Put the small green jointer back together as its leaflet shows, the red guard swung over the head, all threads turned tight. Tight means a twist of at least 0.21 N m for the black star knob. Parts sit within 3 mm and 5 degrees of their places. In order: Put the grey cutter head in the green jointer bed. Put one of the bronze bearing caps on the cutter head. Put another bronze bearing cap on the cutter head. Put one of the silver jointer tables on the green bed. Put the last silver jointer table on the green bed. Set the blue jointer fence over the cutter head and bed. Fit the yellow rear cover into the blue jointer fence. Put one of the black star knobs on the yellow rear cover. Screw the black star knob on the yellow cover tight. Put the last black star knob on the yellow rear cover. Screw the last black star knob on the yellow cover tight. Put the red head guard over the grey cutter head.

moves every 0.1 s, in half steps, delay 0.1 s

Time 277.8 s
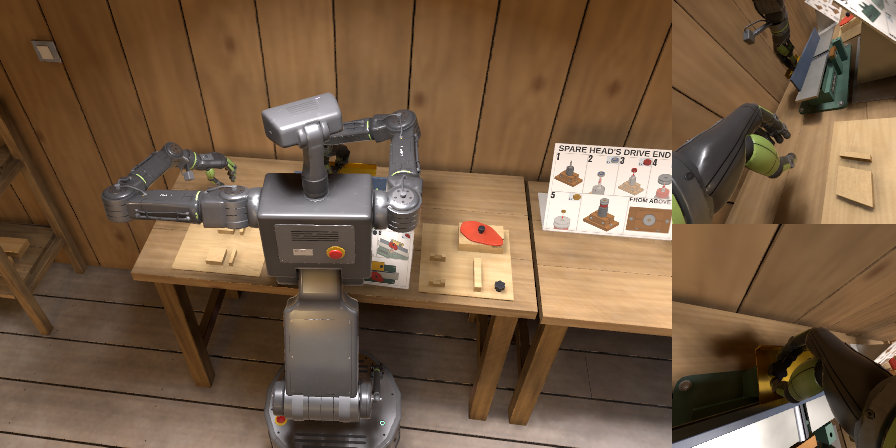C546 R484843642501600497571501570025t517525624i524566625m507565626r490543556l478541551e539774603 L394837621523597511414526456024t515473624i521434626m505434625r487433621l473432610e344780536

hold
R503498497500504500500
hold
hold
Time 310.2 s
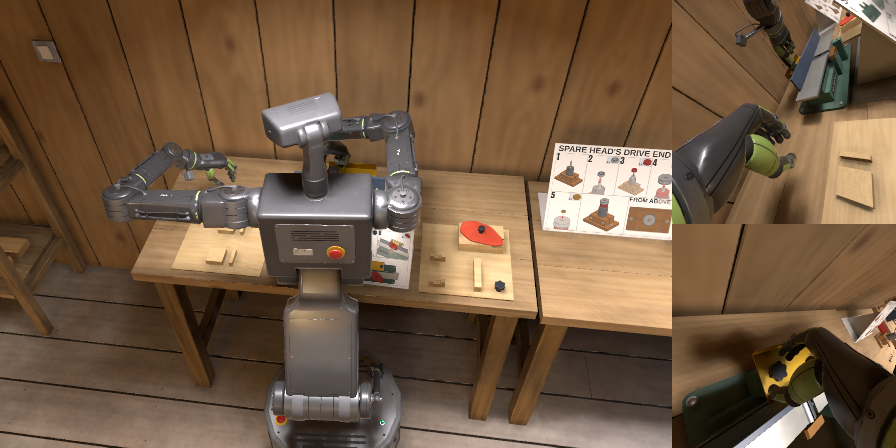C546 R483842642496600497577505564048t515515624i524578626m506579626r490541562l478540556e535775604 L394838621523597511414526456024t515473624i521434626m505434625r487433621l473432610e344780536

R502496499500394500500r500500502
R501498497500392500500
R501498497499394503500r500499501l501500501e582496479
R502498499499398503500
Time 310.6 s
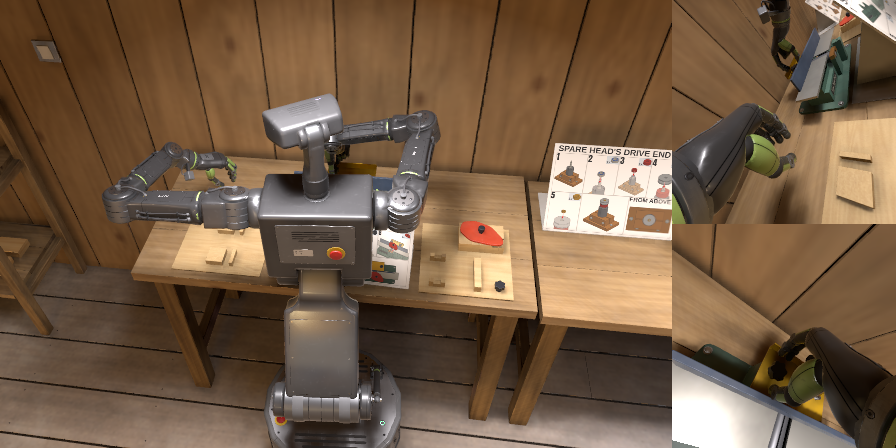C546 R484842642501600494505506600048t515515624i524578626m506578626r490542564l478540558e553773601 L394837621523597511414526456024t515473624i521434626m505434625r487433621l473432610e344781536

R502500499501402502500r500499501e554500480
R502502499501412502500l500499501
R502496499501424502500
R502498499499430503500r500500501
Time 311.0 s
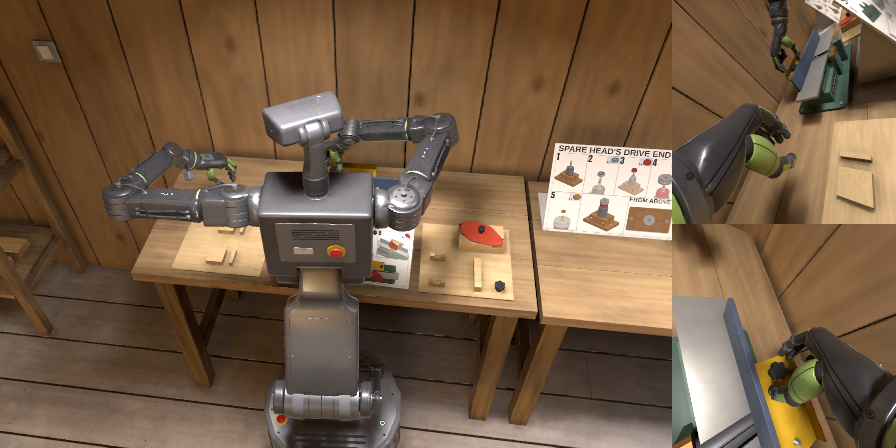C546 R484842642504600496434506575048t515515624i524578626m506578626r490540566l478539560e566773596 L394837621523597511414526456024t515473624i521434626m505434625r487433621l473432610e344779537

R502498499499432503500
R502498499500432500500
R502498499500430500500e492558503
R502500499500424500500e481582505
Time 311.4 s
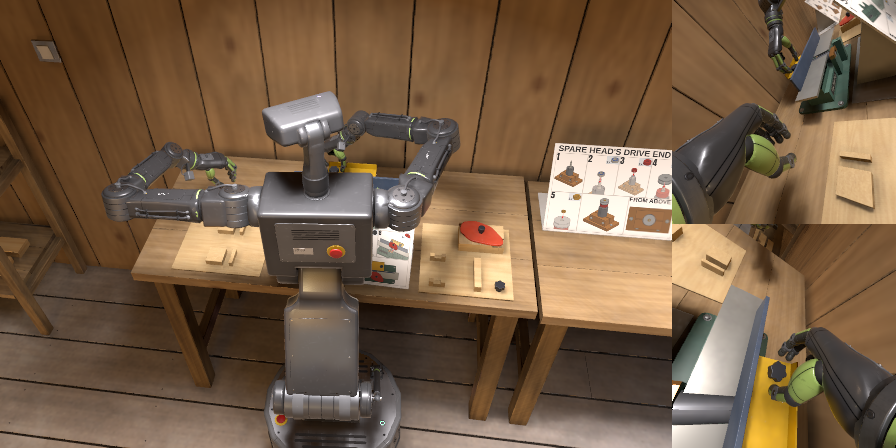C546 R484842642506600498408506538048t515515624i524578626m506578626r490540566l478539560e567776596 L394837621523597511414526456024t515473624i521434626m505434625r487433621l473432610e344779537

R504504499500414500500e455582512
R503504497500408500500
R502502499501408502500
R502504499503418501500
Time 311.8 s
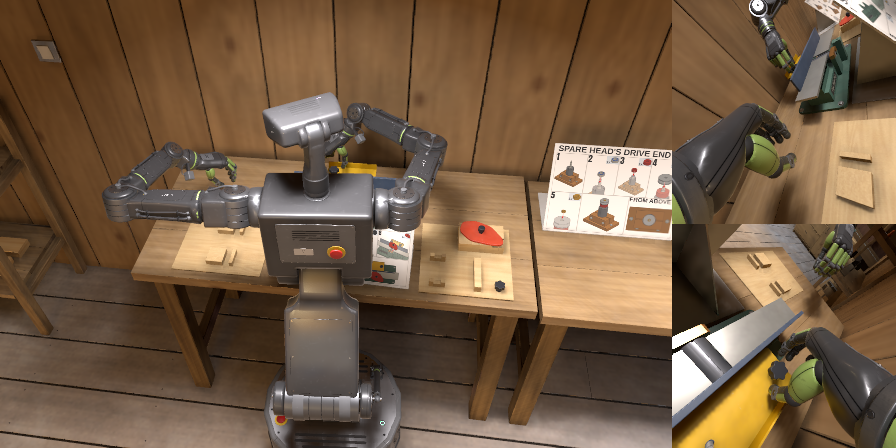C546 R484843642505600501404505474048t515515624i524578626m506578626r490540566l478539560e559791598 L394837621523597511414526456024t515473624i521434626m505434625r487433621l473432610e344780536

R501504497502438499500
R503502497500458500500
R503498497500480500500
hold
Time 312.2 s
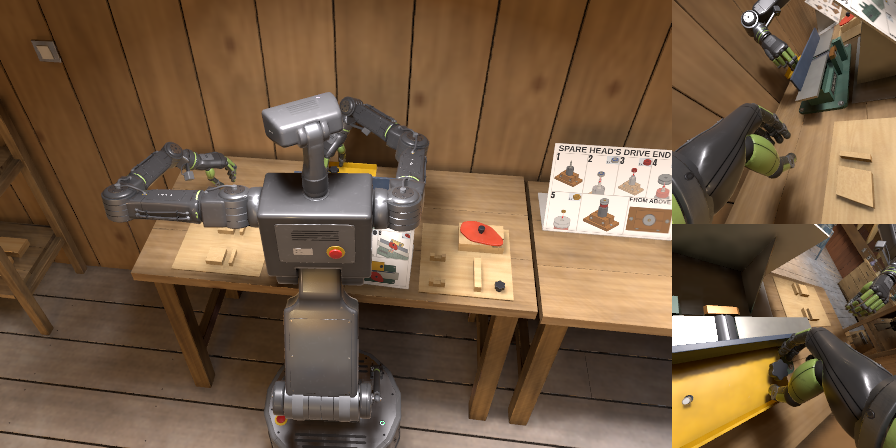C546 R484844642503600503423504437048t515515624i524578626m506578626r490540566l478539560e546792601 L394837621523597511414526456024t515473624i521434626m505434625r487433621l473432610e344780536

hold
hold
Rt500505500i500494500m500494500
hold
Rt500505500i500494500m500494500
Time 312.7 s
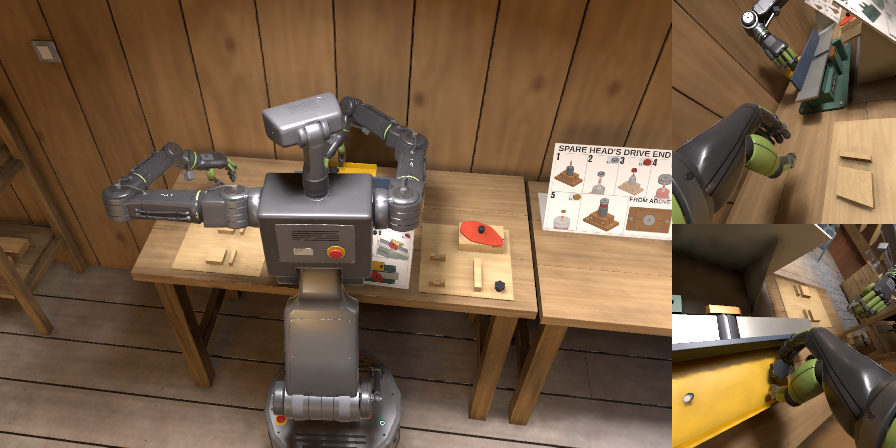C546 R484844642504600503423505436046t515516624i524577626m506577626r490540566l478539560e545792602 L394837621523597511414526456024t515473624i521434626m505434625r487433621l473432610e344780536

Rt500504500i500494500m500494500
Rt500504500i500494500m500494500
Rt500504500i500494500m500494500
Rt500504500i500499500m500494500
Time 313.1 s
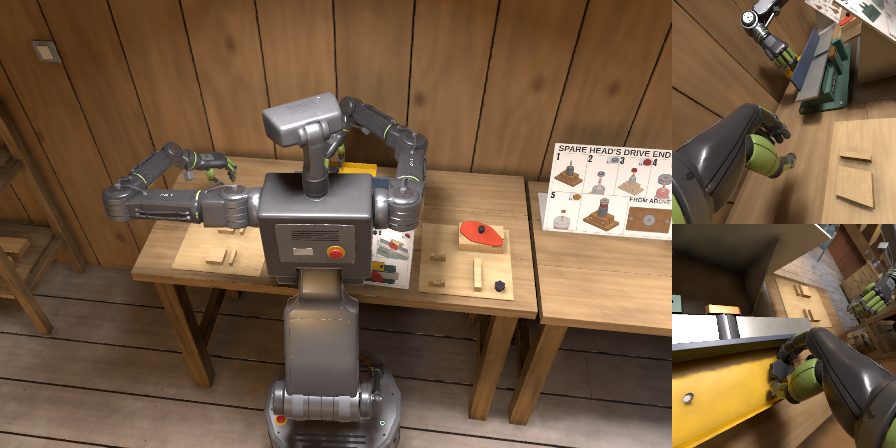C546 R484844642504600503423505437032t515522624i524569626m506569626r490540566l478539560e545792602 L394837621523597511414526456024t515473624i521434626m505434625r487433621l473432610e344780536

Rt500505500m500499499
Rt500502500
Rt500506499i499493499m500495498r500500499l501500499
Rt501512497i498489497m500491497r500500497l501501497
Rt501518495i498486496m500488496
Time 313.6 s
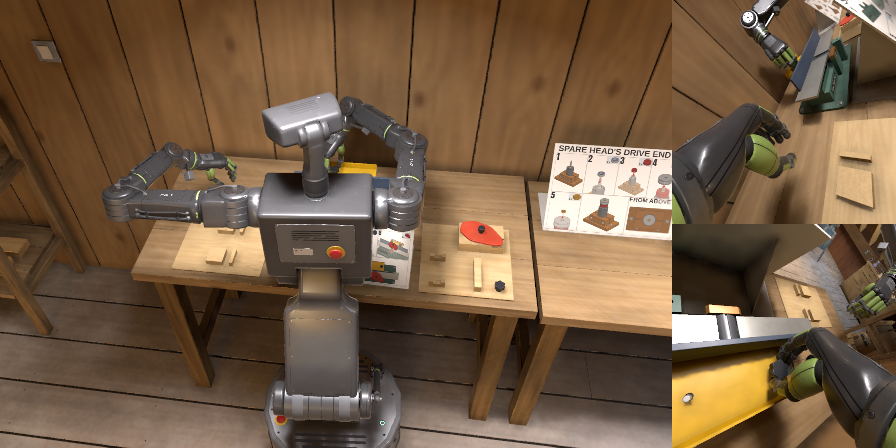C546 R484844642504600503423505437027t515526625i524568626m506567626r490540566l479539559e545792602 L394837621523597511414526456024t515473624i521434626m505434625r487433621l473432610e344780536

R504498499500508500500r500500497
R504498499500528500500i499488497r500500497l501500498
R504498499502550499500t502517495l501500498
R504498499502570499500i498489497r500500497l500500498e566500482
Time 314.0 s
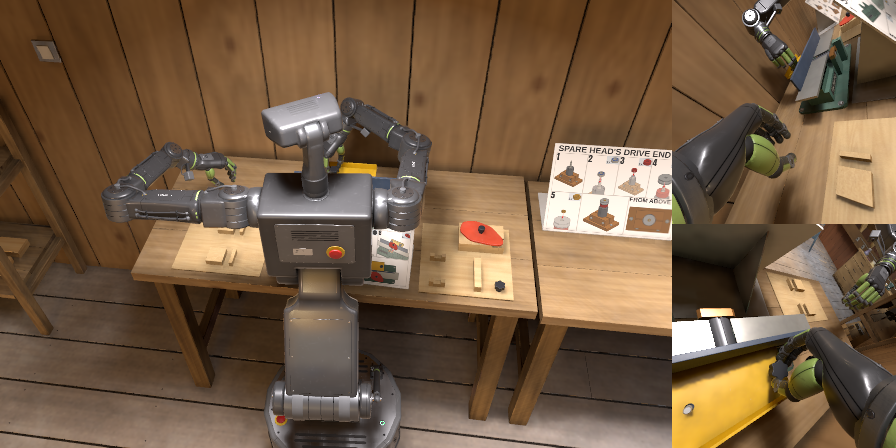C546 R484844642505600503415505448025t514526624i525566626m507566625r490540562l479540556e548793601 L394837621523597511414526456024t515473624i521434626m505434625r487433621l473432610e344780536

R504498499500584500500r500500497l500500498
R503496497500590500500
R503496497501592502500t503518495r500501497l500501498
R503496497501588502500e543476484
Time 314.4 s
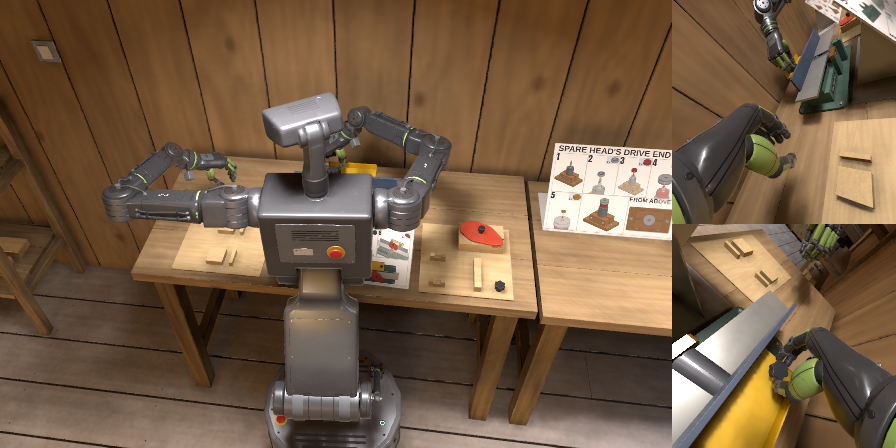C546 R484844642506600500401506509025t514526624i524566626m507566625r490540559l479540554e562792597 L394837621523597511414526456024t515473624i521434626m505434625r487433621l473432610e344780536

R502496495501582502500
R501496496500578500500t504518495r500501498l500501498
R501496496500580500500e498498501
R500494494500584500500
